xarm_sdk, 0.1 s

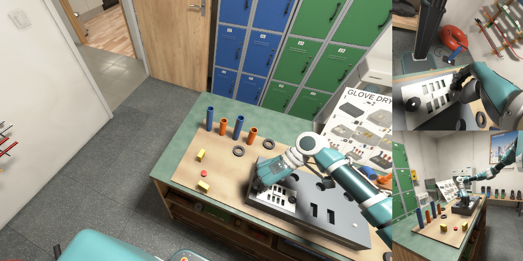R 432 -101 105, 0 0 -100, -68 73 0, 17, tips 13 30 124, 24 62 126, 6 61 125, -10 40 64, -21 39 58. Base. Camera 123 27 731, 56 25 -79, 40 -92 0
arm.set_servo_cartesian([432.0, -101.3, 105.3, 179.9, -0.2, -136.8])
arm.set_gripper_position(147)
arm.move_thumb(13.0, 29.7, 124.3)
arm.move_index(24.2, 61.8, 126.3)
arm.move_middle(6.0, 60.7, 125.3)
arm.move_ring(-10.2, 40.5, 63.6)
arm.move_little(-20.9, 39.2, 57.5)
base.move(0.0, 0.0, 0.0)

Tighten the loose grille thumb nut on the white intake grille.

arm.set_servo_cartesian([431.4, -102.8, 104.8, 180.2, -0.3, -167.0])
arm.set_gripper_position(12)
arm.move_thumb(17.1, 45.4, 120.0)
arm.move_index(22.5, 52.2, 123.7)
arm.move_middle(5.6, 54.5, 122.2)
arm.move_ring(-10.2, 40.5, 60.7)
arm.move_little(-20.1, 39.1, 55.8)
base.move(0.0, -0.1, 0.0)
